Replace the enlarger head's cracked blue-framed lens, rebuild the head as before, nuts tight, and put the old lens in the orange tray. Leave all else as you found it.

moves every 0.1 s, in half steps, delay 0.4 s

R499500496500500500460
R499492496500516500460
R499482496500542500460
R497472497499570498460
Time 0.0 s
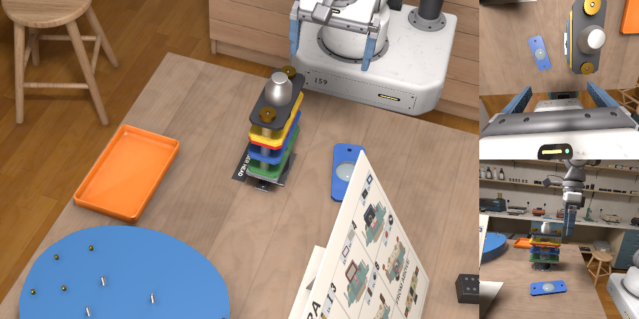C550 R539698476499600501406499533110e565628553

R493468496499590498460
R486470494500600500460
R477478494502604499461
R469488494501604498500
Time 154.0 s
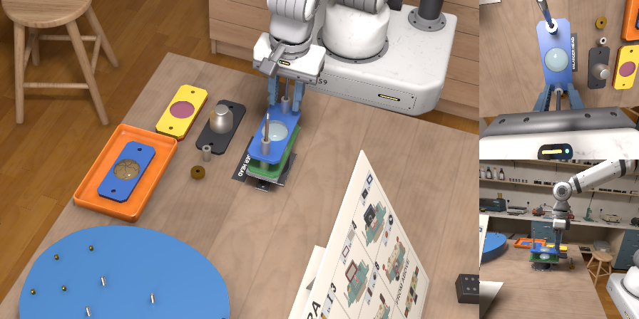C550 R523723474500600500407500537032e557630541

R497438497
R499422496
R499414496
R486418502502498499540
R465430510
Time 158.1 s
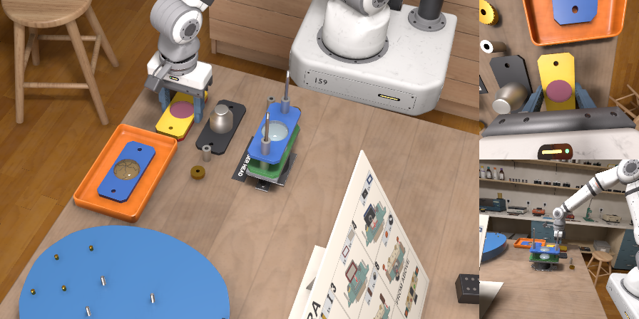C550 R476750495500600500407500538058e531640532

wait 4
R496504499
hold
hold
R496494499
R497480497
R502450493
R511426487
R528414473
R545416460
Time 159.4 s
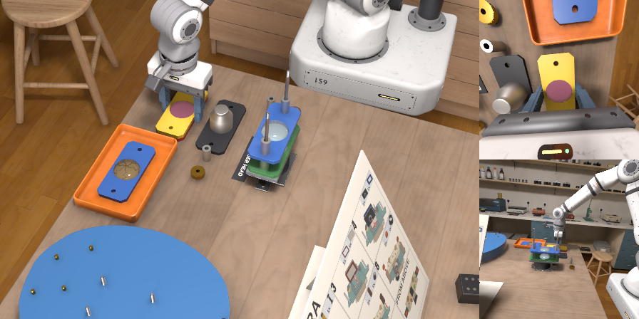C550 R476750495500600500407500538058e531639533

R551420454
R551422454499498498500
R551422454
R551422454
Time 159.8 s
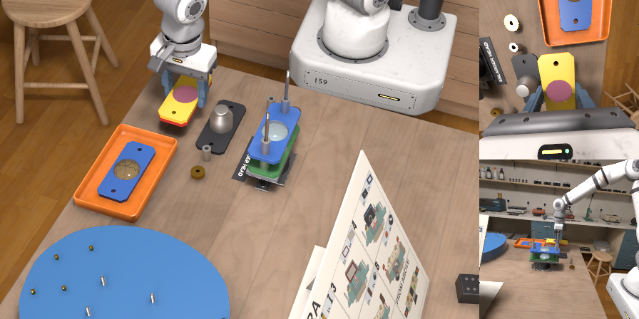C550 R479736492499600500407499538058e538636536

R553420454
R551420452
R553422454
R555428451
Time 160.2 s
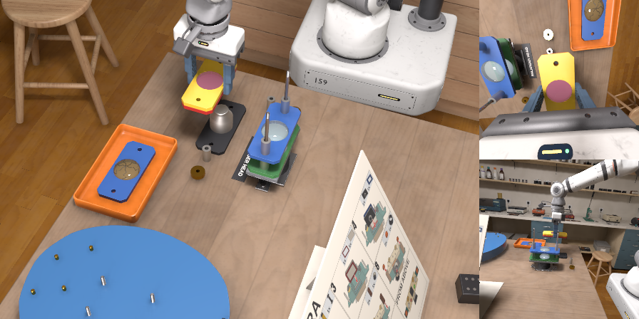C550 R491719483500600500407500537058e547633539

R563448445
R567474442
R548512457
R523538477
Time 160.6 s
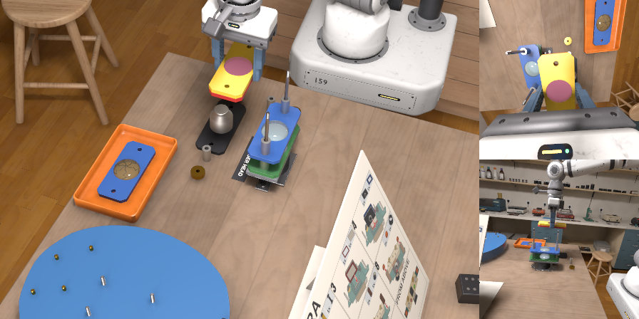C550 R504702473499600500407499537058e552631539

R506532490
R498512494
hold
R497500497
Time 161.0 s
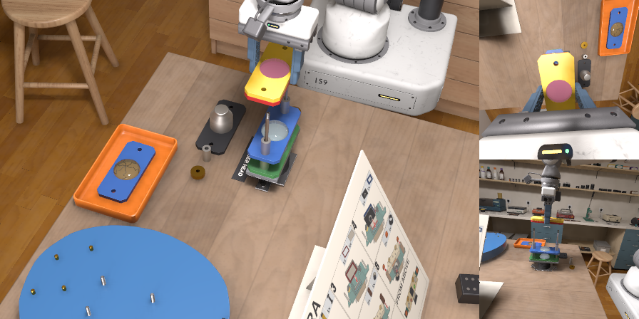C550 R517696463499600500407499537058e555632536

hold
hold
hold
hold
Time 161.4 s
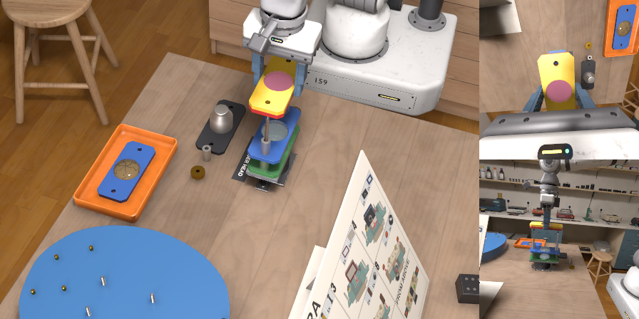C550 R518701463500600500407500537058e555632535

R499496496
R499494496
hold
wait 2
R499502496
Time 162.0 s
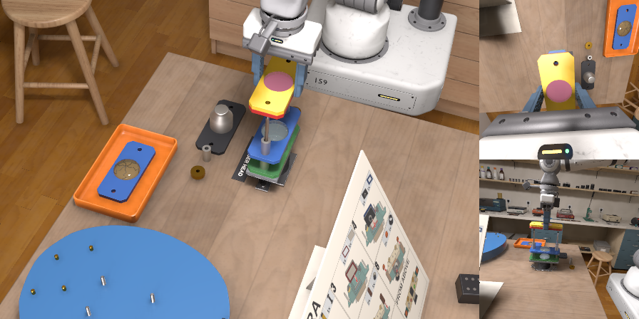C550 R518701462500600500407500537058e555632535

R499508496
R497512497
R497514497
hold
hold
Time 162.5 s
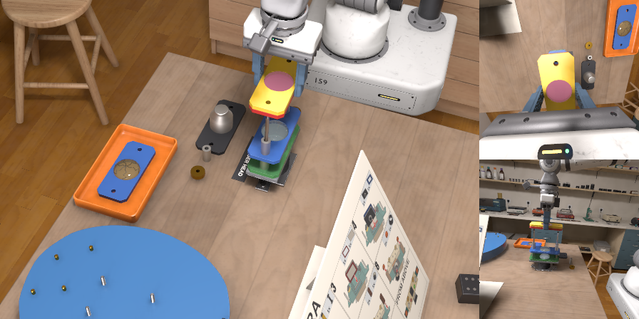C550 R518701462500600500407500537058e555632535

hold
R499516496
R499536496
R497556497
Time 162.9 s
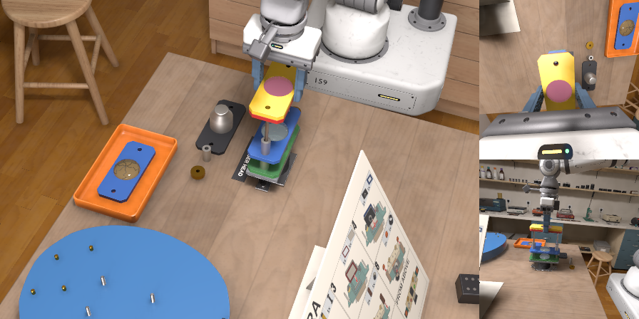C550 R518704462500600500407500537058e555632535

R497566497
R497552497
R497532497
R497512497
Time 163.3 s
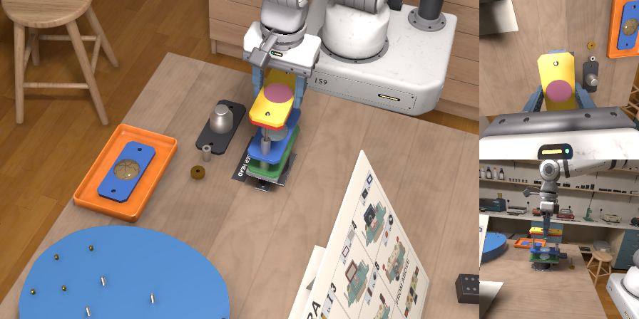C550 R518709462500600500407500537058e555632534

hold
hold
R499502496502502499510
hold
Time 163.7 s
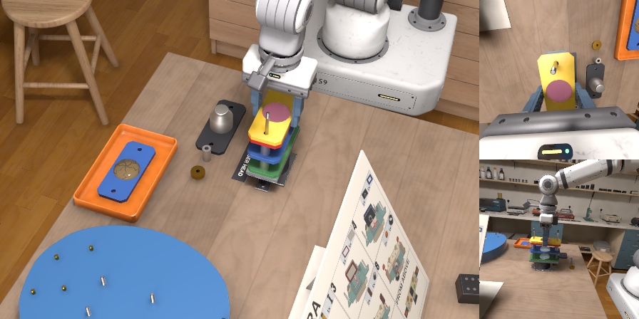C550 R518719462500600500407500537058e553633532

hold
hold
R497494497
R497484497
R497466497
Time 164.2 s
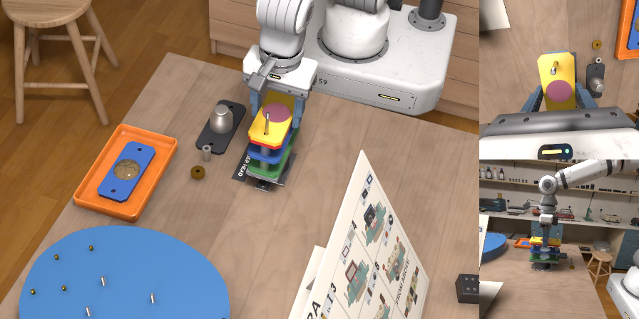C550 R518719462500600500407500538062e553633532

R499448496
R499434496
R499428496
R482428497499498498464
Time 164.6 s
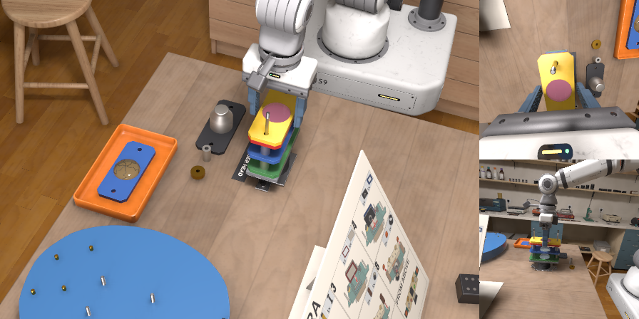C550 R518718463500600501407500538068e553633532

R457436502
R435470506500500500500
R425524507
R426566504
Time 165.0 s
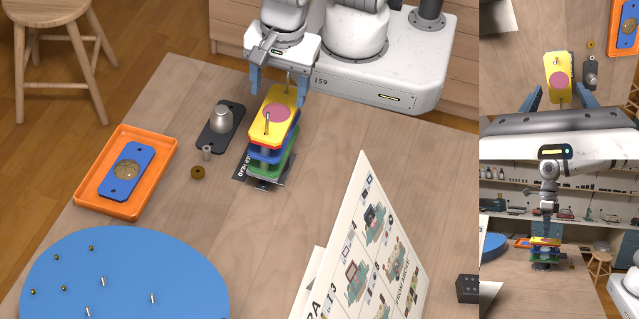C550 R518707463500600500407500538068e555632535

R435588504
R443596506
R445598505
R449598504
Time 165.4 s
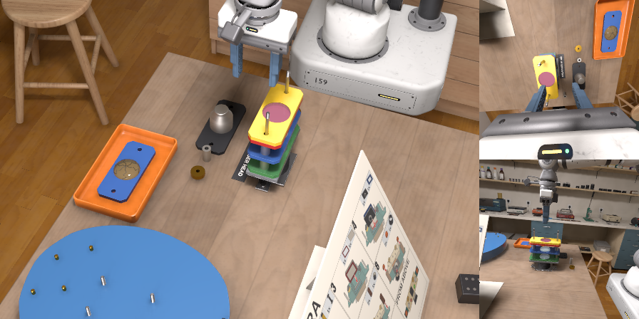C550 R509697464500600500407500537051e550633533

R457598502
R469586501
R485564498
R495538497
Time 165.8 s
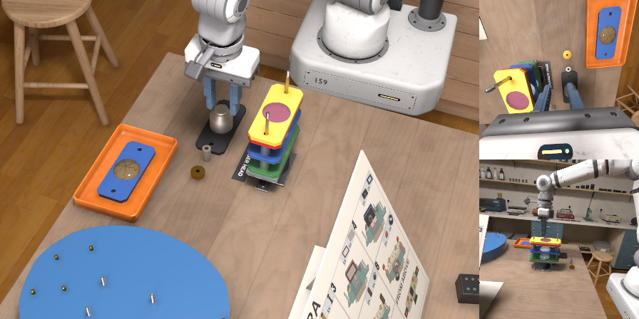C550 R495716466501600500407500537032e543637528

hold
hold
R497500497
hold
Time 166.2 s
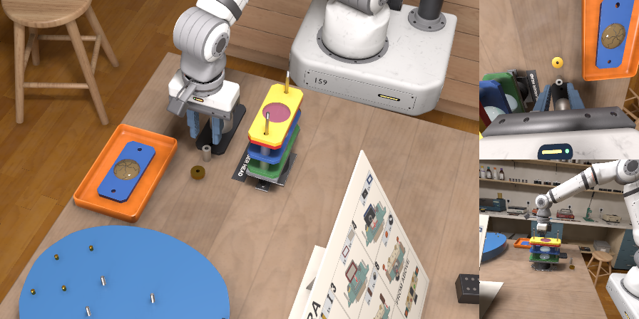C550 R488737467501600500407500537032e536641523

hold
R495512497500500500494
R495524497
R497532497
R497532497
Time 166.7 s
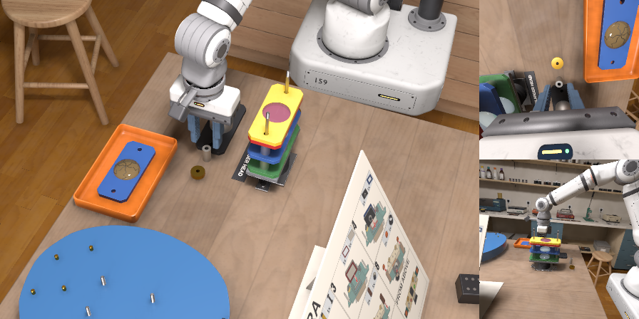C550 R488739467500600500407500537032e536642522

R497528497
R497522497
R497514497
hold
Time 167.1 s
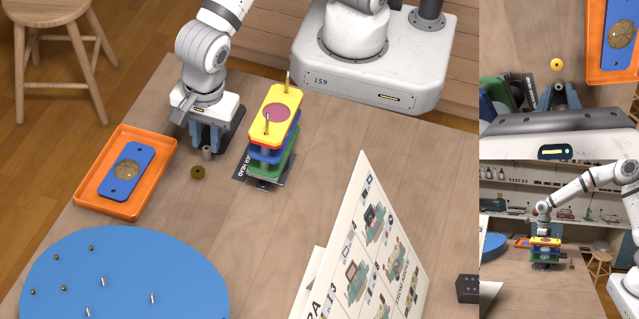C550 R488742467500600500407500537026e535643521

hold
R497500497500500500474
hold
hold
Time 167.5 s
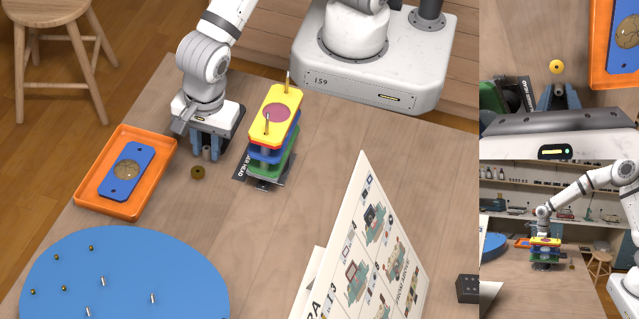C550 R488748467500600500407500537026e534644520

hold
hold
hold
hold
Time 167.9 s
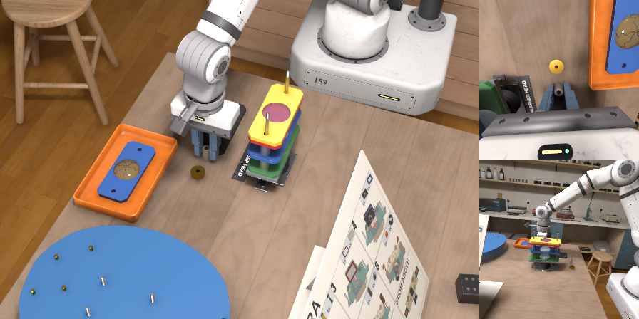C550 R488748467500600500407500537020e534644520

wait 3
R497504497
hold
hold
R495494497
R497480497
R500450494
R504424491
R515410485
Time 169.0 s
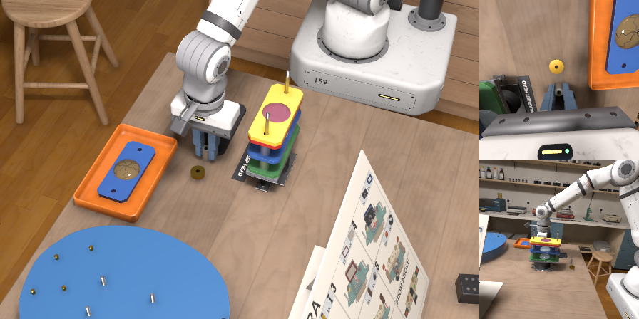C550 R488748467500600500407500537015e534644520

R525406478
R530404475
R530404475
R530404475
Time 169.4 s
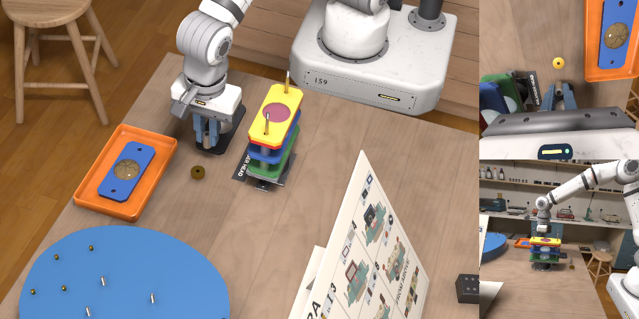C550 R489735466500600500407500537015e537641523

R530404475
R530406473
R534412472
R551436460
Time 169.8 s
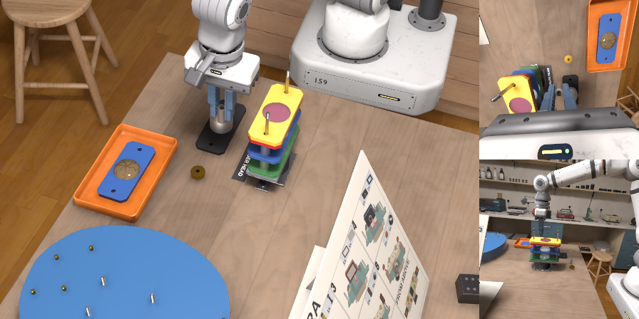C550 R496714462500600500407500537015e543638526

R563468451
R547510462
R521538479
R504532491
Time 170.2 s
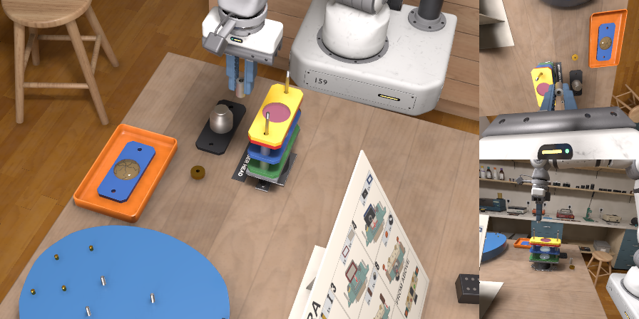C550 R503697457500600500407500537015e547636527

R500514494
hold
hold
hold
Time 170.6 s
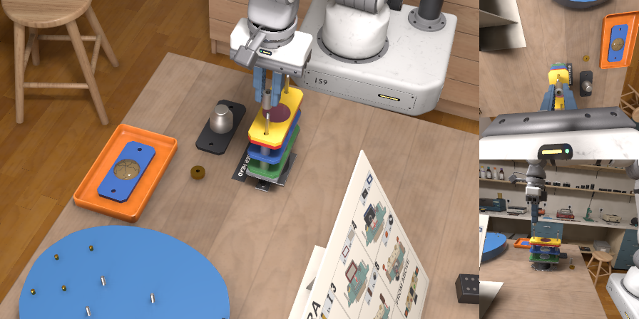C550 R513696451500600500407500537015e550637524

hold
hold
hold
R498498494
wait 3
R497504497500498500500
R497510497
R496514495
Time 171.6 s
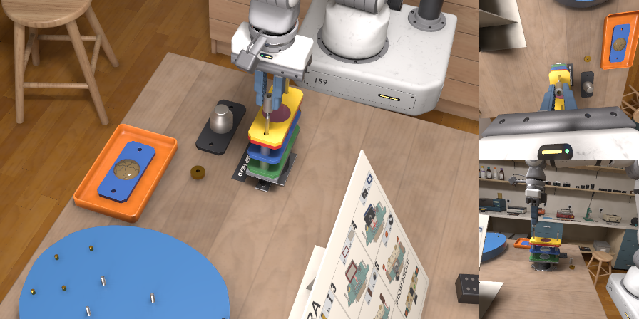C550 R513698450500600500407500537015e550637524

R496514495
R496510495
hold
hold
R499514496
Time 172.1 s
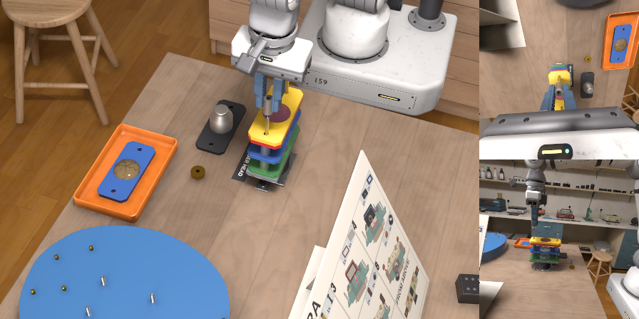C550 R513700450500600500407500536015e550637524

R499528496
R497542497
R496548495
R497540497
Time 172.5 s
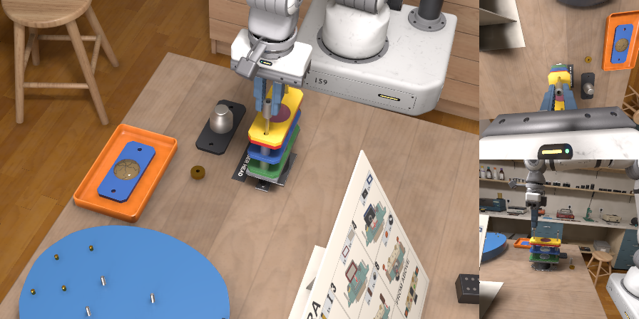C550 R513701450500600500407500536015e550637524

R497526497
hold
R497504497
hold
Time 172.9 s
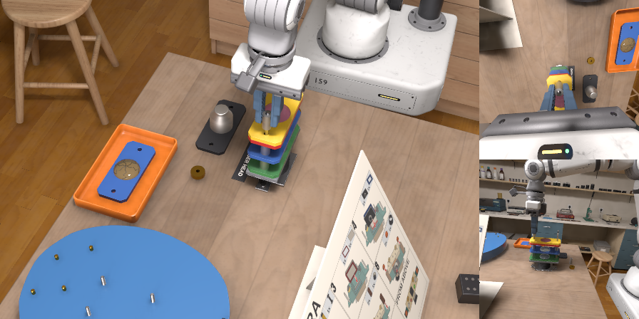C550 R513708450500600500407500536015e549637523

hold
hold
R497502497502500499517
hold
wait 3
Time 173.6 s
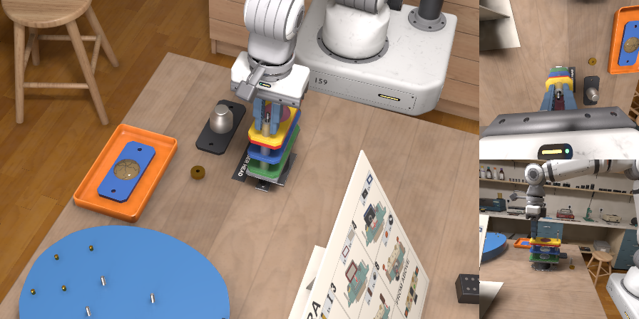C550 R513712450500600500407500536015e549638523

hold
R498498494
R498486494
R498472494
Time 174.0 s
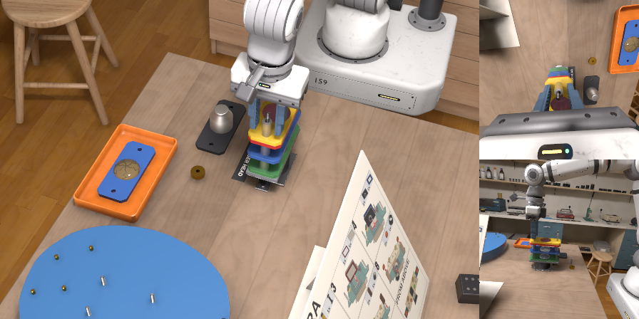C550 R513713451500600500407500536032e549638523

R497450497
R498436501
R500432521
R504442545
R508466573
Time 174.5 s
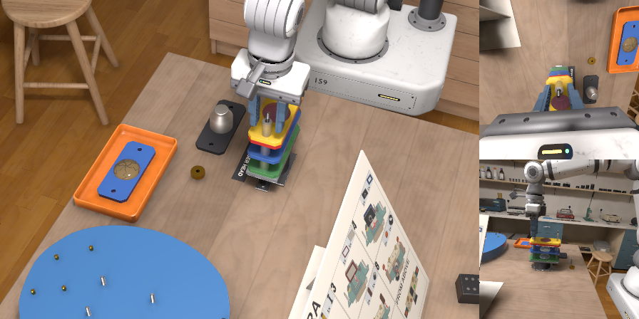C550 R513710450500600500407500536032e549637523

R509492591
R509514597
R510528595
R511542588
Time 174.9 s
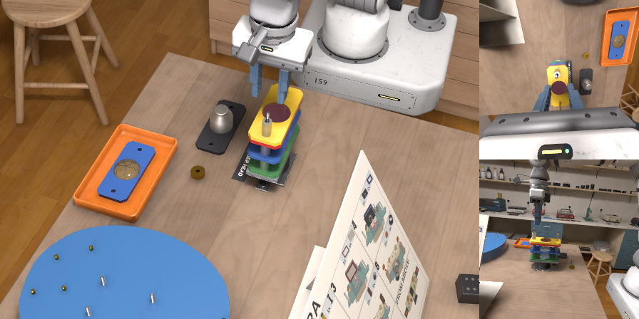C550 R514696456500600500407500536032e552635529

R510552585
R507564575
R504574565
R503586547
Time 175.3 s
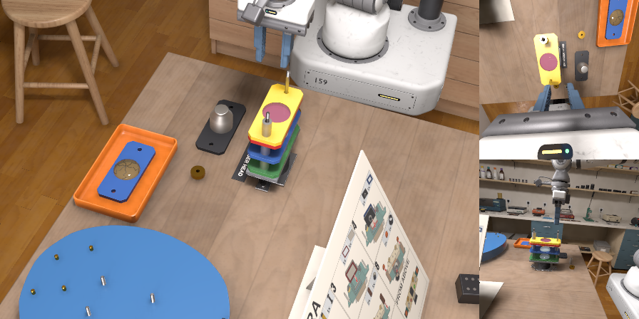C550 R516698477500600500407500536032e559629546

R501596531
R498598513
R496594501500502500500
R497574497
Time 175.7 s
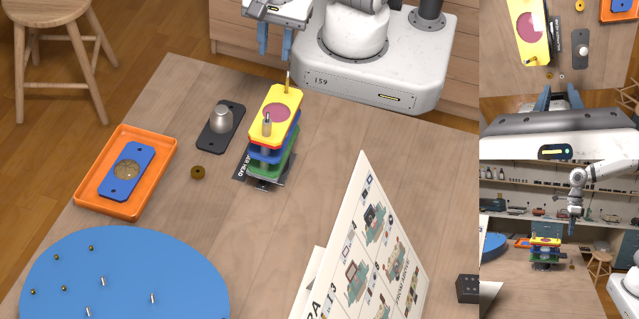C550 R518710492500600500407500536032e564628557

R497548497
R498522499
hold
hold
